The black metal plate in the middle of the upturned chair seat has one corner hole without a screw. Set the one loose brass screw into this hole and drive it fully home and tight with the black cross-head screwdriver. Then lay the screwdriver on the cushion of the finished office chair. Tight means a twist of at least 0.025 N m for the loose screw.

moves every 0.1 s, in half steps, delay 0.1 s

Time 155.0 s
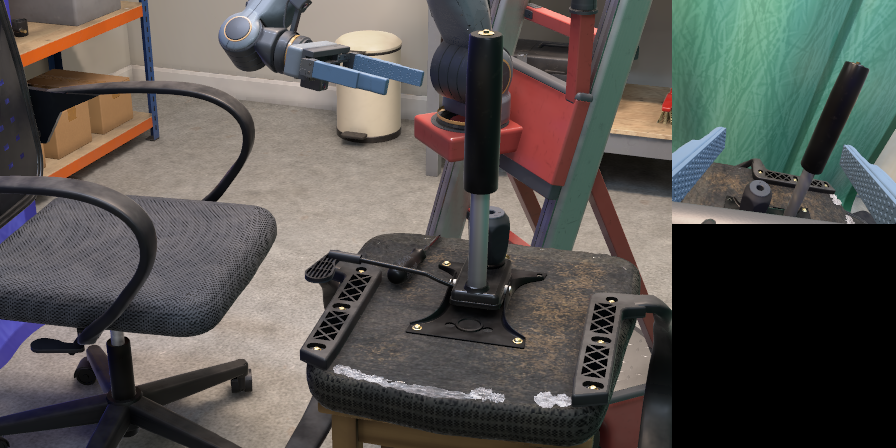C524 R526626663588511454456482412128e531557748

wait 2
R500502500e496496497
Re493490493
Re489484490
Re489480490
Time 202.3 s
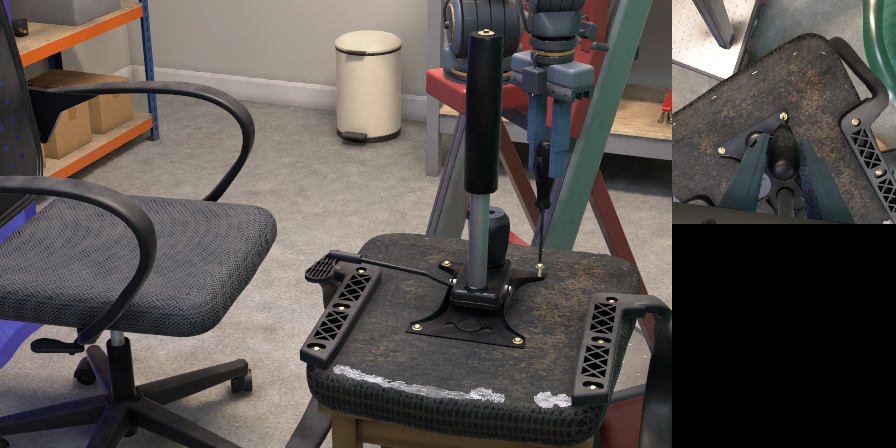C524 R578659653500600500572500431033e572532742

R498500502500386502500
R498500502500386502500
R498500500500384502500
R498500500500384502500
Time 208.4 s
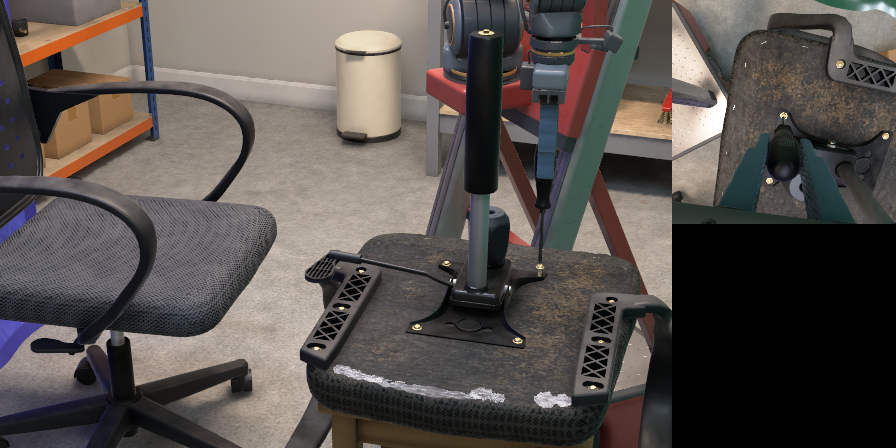C524 R578660652500600500497500400033e572532741

R500500502500386502500
R500498502502384502500
R498500502502384502500
R498500500500386502500
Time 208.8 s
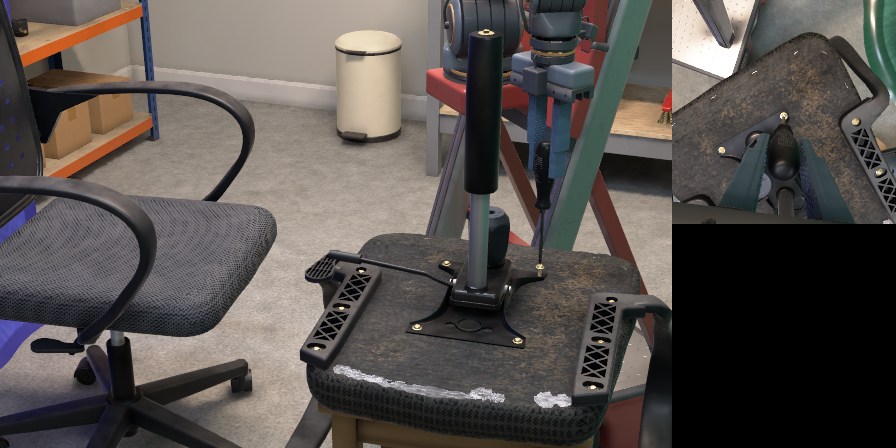C524 R578660653500600500572500431033e572532741

R498500500500384500500
R500498500500384502500
R500500500500384502500
R500498502500386502500
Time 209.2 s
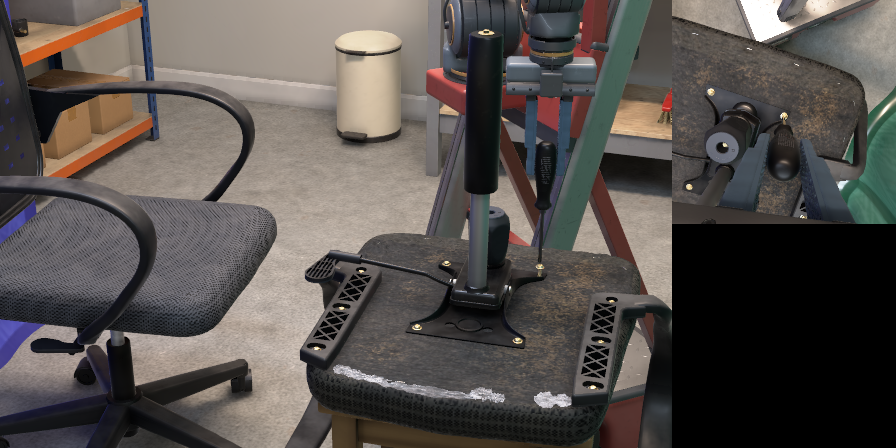C524 R578660653500600500600500507033e572532741

R498500500500384502500
R498498500500386502500
R498500500500384502500
R500500500500384502500
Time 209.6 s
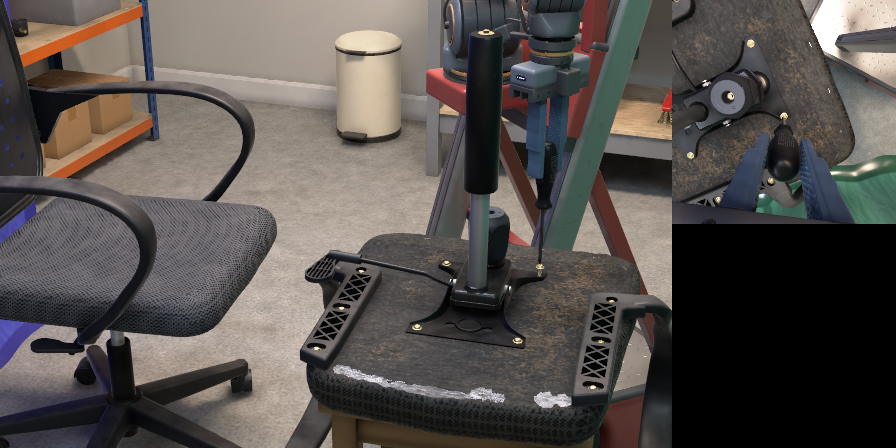C524 R578660653500600500562500579033e572532741

R500500498500384502500
R500500498500386502500
R500498498500384502500
R500498500500386502500
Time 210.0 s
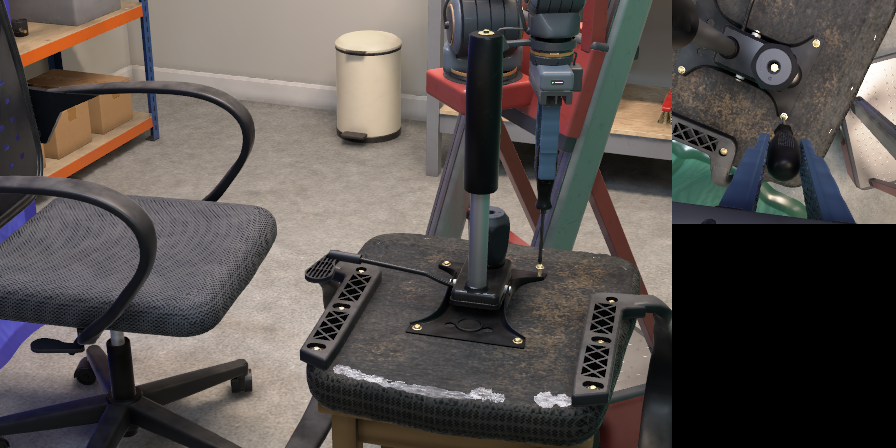C524 R578660652500600500493500600033e572532741

R500498500500386500500
R500500500500384500500
R500500500500384502500
R502500500500390502500
